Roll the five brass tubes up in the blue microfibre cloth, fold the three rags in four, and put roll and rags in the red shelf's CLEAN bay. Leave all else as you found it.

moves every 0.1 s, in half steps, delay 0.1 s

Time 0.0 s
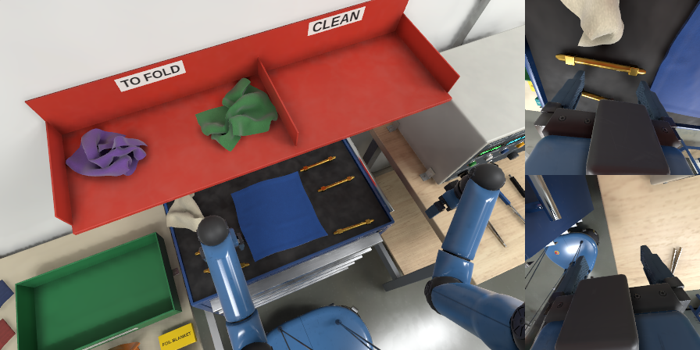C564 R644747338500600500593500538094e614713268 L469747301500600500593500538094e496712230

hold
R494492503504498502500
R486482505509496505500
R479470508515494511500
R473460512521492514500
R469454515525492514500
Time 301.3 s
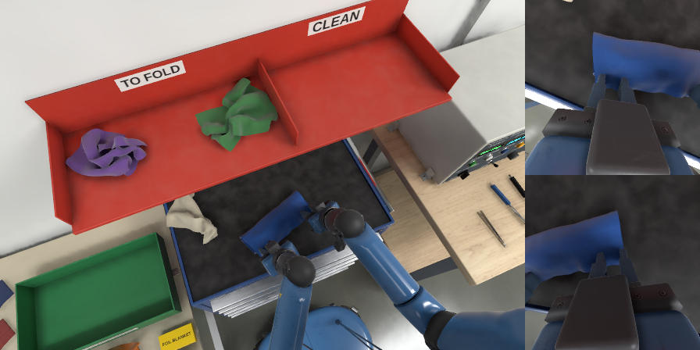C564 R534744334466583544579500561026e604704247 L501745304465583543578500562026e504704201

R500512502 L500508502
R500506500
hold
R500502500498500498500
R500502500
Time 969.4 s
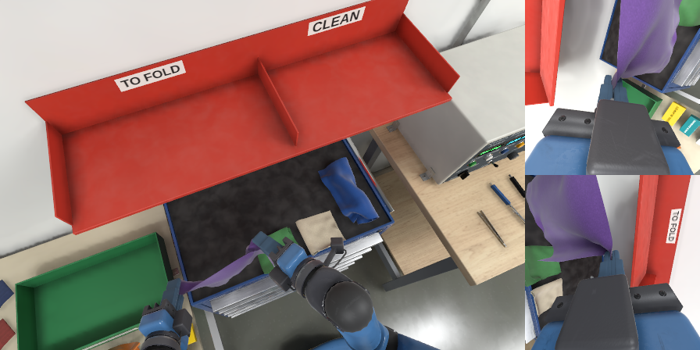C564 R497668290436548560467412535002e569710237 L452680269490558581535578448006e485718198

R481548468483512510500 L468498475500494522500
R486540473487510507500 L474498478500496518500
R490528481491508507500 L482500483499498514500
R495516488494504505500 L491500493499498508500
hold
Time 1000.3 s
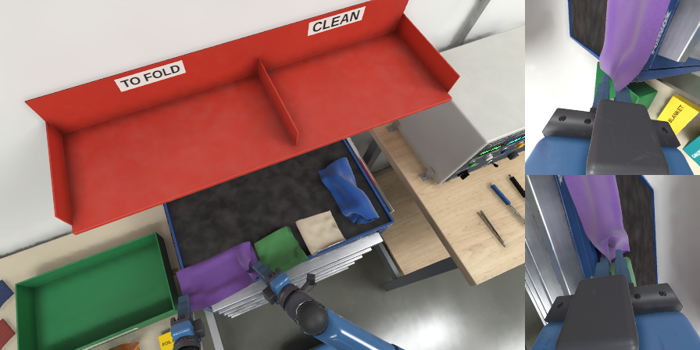C564 R494744290438550561480415549013e601727220 L443743267475553581520585451015e519729171

R515490483 L506490479
R518486478 L506486475
R520482478 L506486475
R516480478 L506486477
R514480481 L504486480
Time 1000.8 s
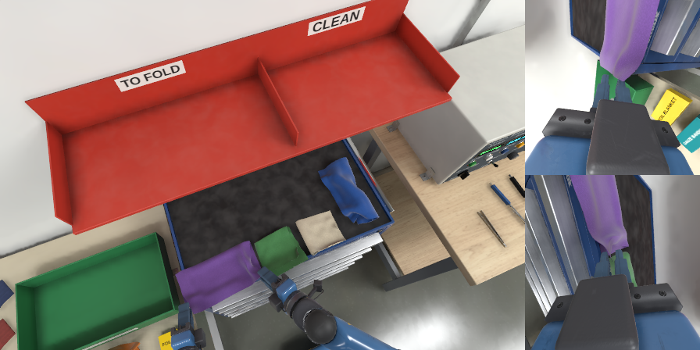C564 R498740285438550561480415549013e605728217 L445740260474553581520585451015e522729168

R513478485 L500486482
R511480487 L501490486
R507486489 L501492488
R503492494
hold
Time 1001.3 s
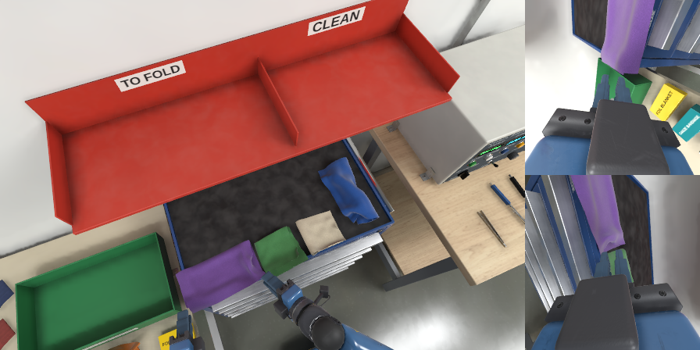C564 R501735281438550561480415549013e608728216 L445737256474553581520585451015e524729167

hold
hold
hold
R496498500498500500523 L498500498501496494540
R492496503496500500500 L496500498505492486540
R488494503494500503500 L492500499508490477540
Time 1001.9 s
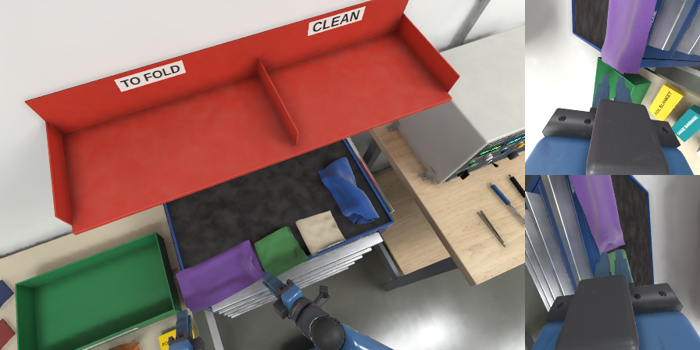C564 R501735281438550560480416550013e608728216 L445737256475553581524584452015e524729167

R482492502490498503500 L488500499509488471540
R482490504490498503500 L486502497511486469540
R482492504490500503500 L488502499511486467500
R482494504490500503500 L490500499509488467500
R484494503490498503500 L490500501509488469500
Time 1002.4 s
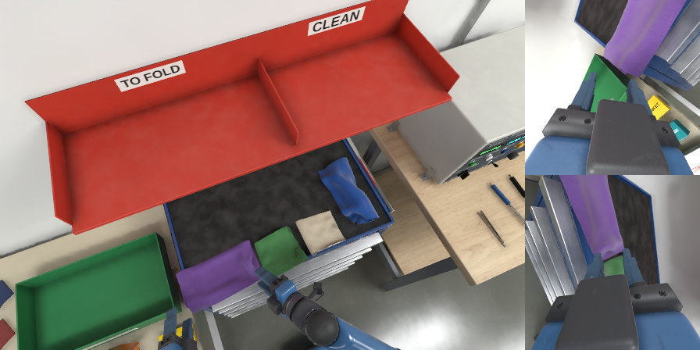C564 R496733282436554555482420557036e603727218 L442737256480552583553577465056e521729169

R484494501490498501500 L490502501509488469500
R484494501490498501500 L490502501509490467500
R482496504492498503500 L490502501507490467500
R482496504492498501500 L490504503507490467500
R484498501490498501500 L490504505507490467500
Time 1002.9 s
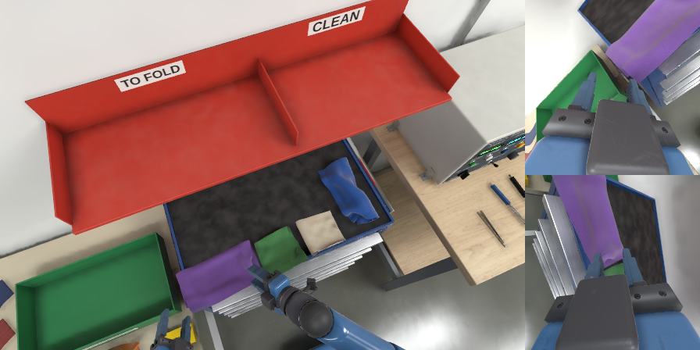C564 R491732283434557549482425563036e598726221 L439738256487550586578559478056e516729172

R484498501490498501500 L490502503507490467500
R482498504490498501500 L490502503507490467500
R482498504490498499500 L492504505507490467500
R484500501490498499500 L492504505505492465500
R484500501490498499500 L492504505505494465500
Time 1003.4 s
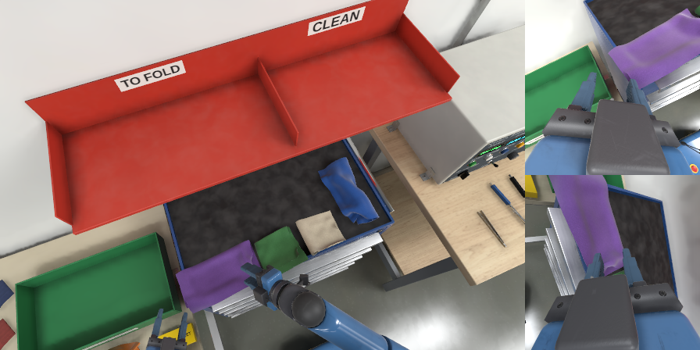C564 R486732284433562542481431570036e592724225 L436739257494547588594532489056e512729174

R484502503490498499500 L493504507505492465500
R484502503490498499500 L493504507505492465500
R484502503490498499500 L495504507505494465500
R484502501490496499500 L495504507503494466500
R484502501490496499500 L495506507503494466500
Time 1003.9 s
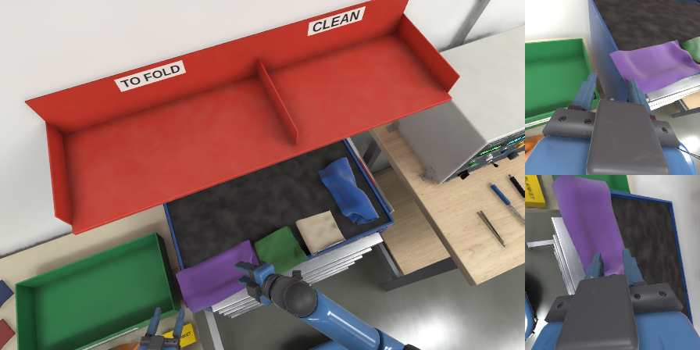C564 R482732285433566535479439576036e587722228 L434740259504543590600499497056e506728176

R484504503490498497500 L495504509503496466500
R484504503490498497500 L495504509501496466500
R484506501488498497500 L495506509501496466500
R484506503488498497500 L495506509501496466500
R484506503490496497500 L497506508501496466500
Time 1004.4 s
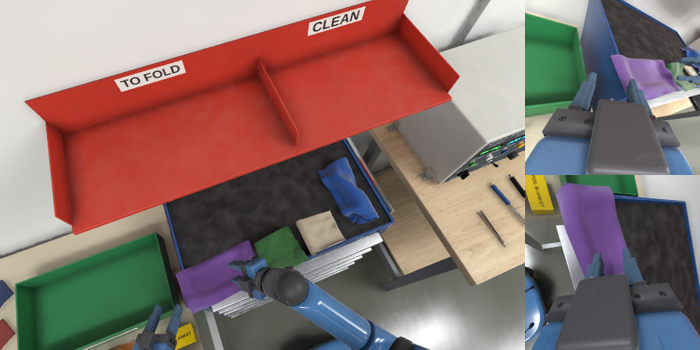C564 R477734285434571526475448582036e582718232 L433742262513538591594466501056e499727178

R486506501490496497500 L497504508501496466500
R486506501488498497500 L497506508499496464500
R486508501488498495500 L497506508499498464500
R486508503490498495500 L497506510499498464500
R486508503488498495500 L497506510497498466500
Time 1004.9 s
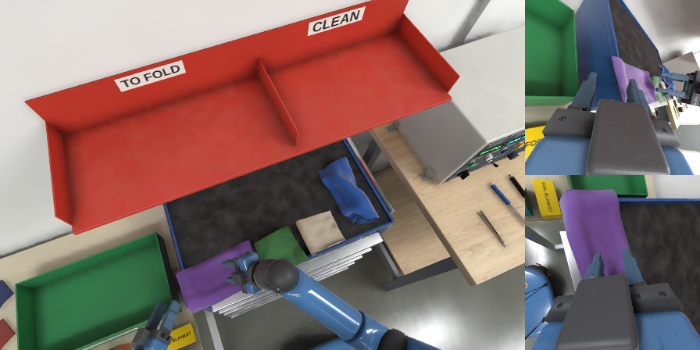C564 R473736286437576516471458586036e576714237 L432744264523532592577436503056e493725180

R486508503488496495500 L499506510497500466500
R486508501487496493500 L497504510497500464500
R486510501487498493500 L497506510497498464500
R486508501487498491500 L499506510497498466500
R488508501485498489500 L501506510497500466500
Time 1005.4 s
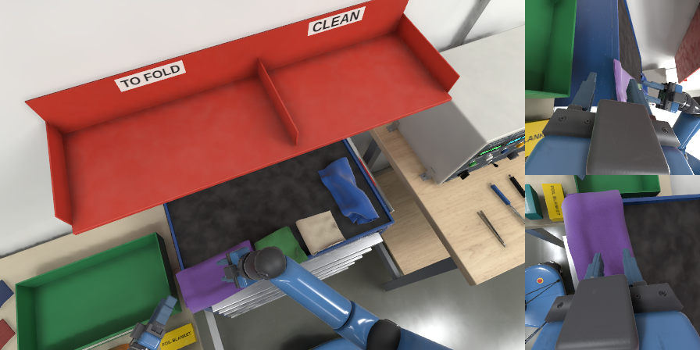C564 R469739287441581505467471590036e570708242 L431746267531525592550414506056e487722183

R488510503483498487500 L499506510495502464500
R486512503480498484500 L499506510493502464500
R486510503480498484500 L499506510495500466500
R488508503483498485500 L499506510495500466500
R492506501485500487500 L501504508496500472500
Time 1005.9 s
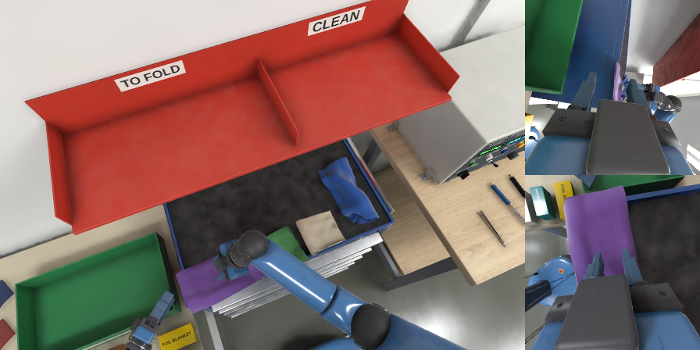C564 R465742287453588489462491592036e560696249 L431748270539517590519402510056e480718187

R494502501489500491500 L501502506496500480500
R498502500493500495500 L500500502497500488500
hold
hold
L500500500
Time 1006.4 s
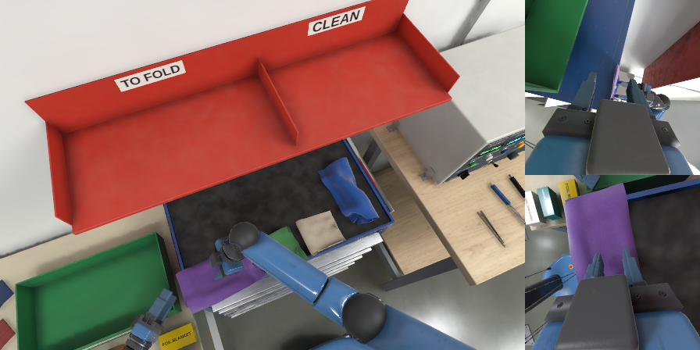C564 R464743288458589482462501593036e555686254 L430748271542514590505401513056e476716189

hold
R500502498
R498506498
R498508498
R496508498
R496508498
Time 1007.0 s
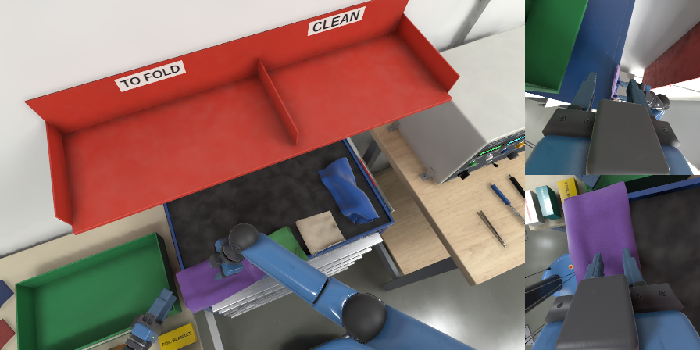C564 R463745287458589482462501593036e554686254 L430748271542514590506401513056e476716189

R496508496
R496508498
R498508500
R500506500
hold
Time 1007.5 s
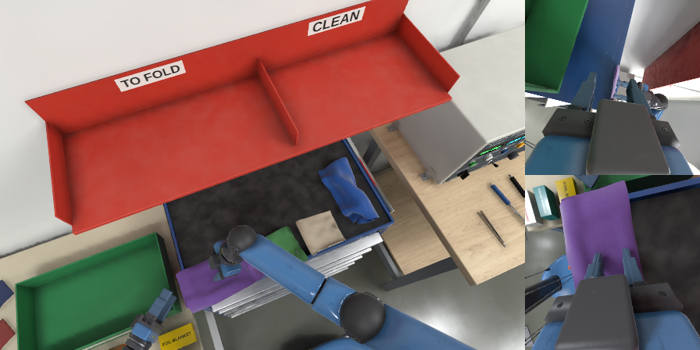C564 R462747287458589482462501593036e553684254 L430748271541514590506401513056e476716189

R502504500
R502506500
R500500500
hold
hold
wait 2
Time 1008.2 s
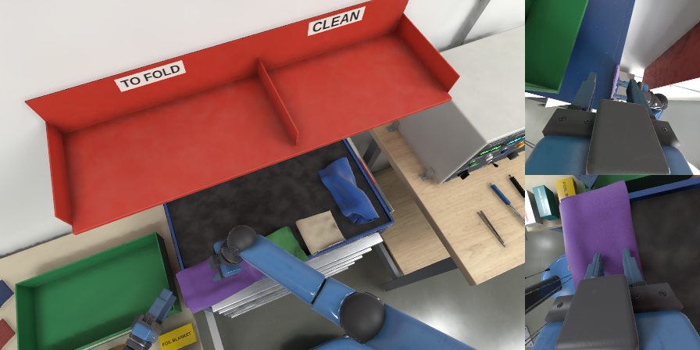C564 R462747287458589482462500593036e553683254 L430748271542514590506401513056e476716189

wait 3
R500502500
R498502498
R496502496
R491502495
R491502495
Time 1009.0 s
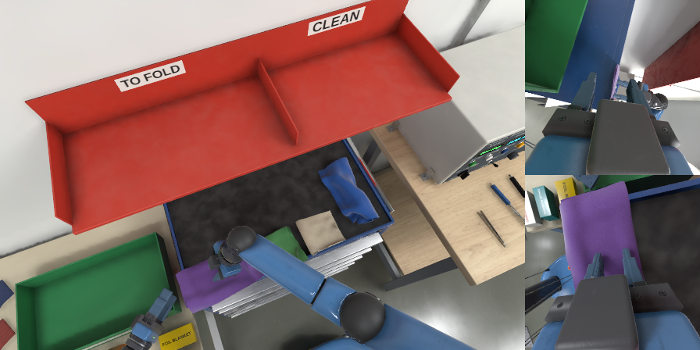C564 R462747287458589483462500593036e553683254 L431748271542514590506401513056e476716189

R491502495
R492502497
hold
hold
R500502498
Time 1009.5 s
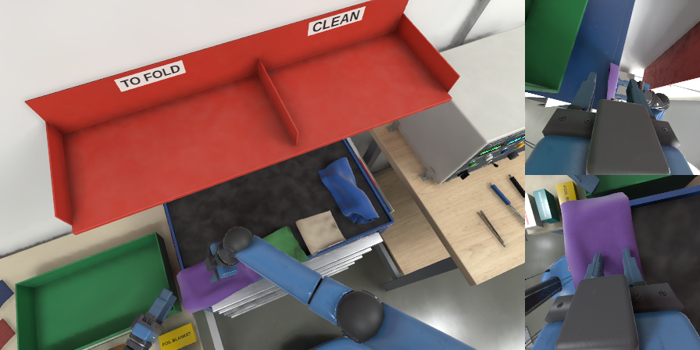C564 R460747286458589483462500593036e550679254 L430748271541514590506401513056e476716189

hold
hold
R500500498 L505502488
R502496498 L510502475
R502492500 L515504465
R504488502 L520504458
